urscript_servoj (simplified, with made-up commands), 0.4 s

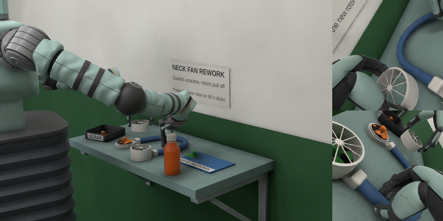R joints 50 36 -58 67 116 -68 -48, 492 -126 20, 0 0 -100, 3 100 0, 15, tips 13 25 104, 20 52 105, 6 52 105. L joints 39 32 -52 101 48 -85 74, 476 80 66, 0 0 -100, -97 26 0, 64, tips 12 -3 104, 21 -79 105, 5 -80 105. Torso joints 430. Base. Camera -268 -1663 585, 43 87 -24, 89 -45 -4
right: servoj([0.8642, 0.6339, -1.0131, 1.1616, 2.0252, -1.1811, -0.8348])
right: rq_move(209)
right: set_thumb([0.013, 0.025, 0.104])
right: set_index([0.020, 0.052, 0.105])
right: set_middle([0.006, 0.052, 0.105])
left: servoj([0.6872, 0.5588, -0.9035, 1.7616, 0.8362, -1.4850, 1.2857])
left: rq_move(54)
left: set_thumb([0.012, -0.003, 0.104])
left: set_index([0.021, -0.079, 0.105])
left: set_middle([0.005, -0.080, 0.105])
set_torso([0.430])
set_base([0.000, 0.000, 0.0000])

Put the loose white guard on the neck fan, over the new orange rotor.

right: servoj([0.8645, 0.6322, -1.0130, 1.1583, 2.0255, -1.1817, -0.8367])
right: rq_move(255)
right: set_thumb([0.015, 0.044, 0.098])
right: set_index([0.018, 0.042, 0.102])
right: set_middle([0.005, 0.044, 0.101])
left: servoj([0.5190, 0.2549, -0.8529, 1.8652, 0.7129, -2.1772, 1.9561])
left: rq_move(100)
left: set_thumb([0.014, -0.027, 0.102])
left: set_index([0.020, -0.067, 0.106])
left: set_middle([0.005, -0.069, 0.104])
